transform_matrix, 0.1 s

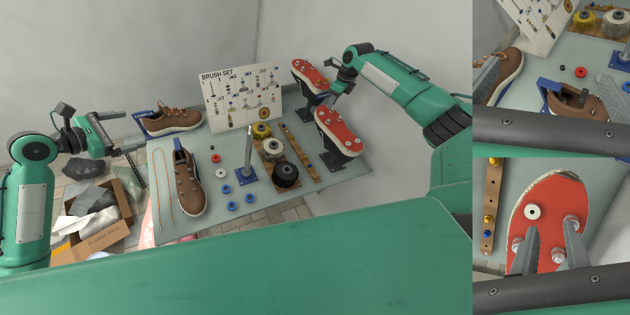R 680 -536 227, 1 0 -100, 59 -81 1, 27. L 550 230 353, 55 -71 -44, -83 -47 -29, 110. Base. Camera 125 -14 764, 54 -10 -83, -18 -98 0
right matrix: 0.807 0.591 0.011 0.680 0.591 -0.807 -0.003 -0.536 0.008 0.009 -1.000 0.227; gripper: 0.027
left matrix: 0.003 -0.835 0.551 0.550 -0.524 -0.470 -0.710 0.230 0.852 -0.287 -0.439 0.353; gripper: 0.110
base: 0.000 0.000 0.000

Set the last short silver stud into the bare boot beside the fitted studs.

right matrix: 0.548 0.836 0.011 0.672 0.836 -0.548 0.002 -0.489 0.007 0.008 -1.000 0.226
left matrix: 0.002 -0.835 0.551 0.550 -0.524 -0.470 -0.710 0.231 0.852 -0.287 -0.438 0.353
